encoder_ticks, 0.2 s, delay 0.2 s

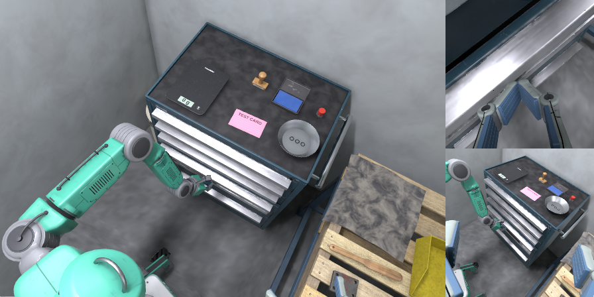R joints 110 59 133 111 -64 -79 -164, 392 -235 776, 48 73 -50, 82 -57 -5, 116. L joints 94 11 21 92 1 36 147, 589 190 59, 65 -18 -74, -25 -97 1, 0. Torso joints 255. Base. Camera 243 -112 1402, 34 26 -90, 71 -70 7
3297,2721,3556,3307,1325,1151,182,116,3119,2171,2289,3097,2063,2459,3723,0,255,0,0,2048

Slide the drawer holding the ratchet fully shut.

3294,2724,3557,3311,1325,1154,182,116,3113,2163,2282,3053,2057,2427,3737,0,257,0,0,2048
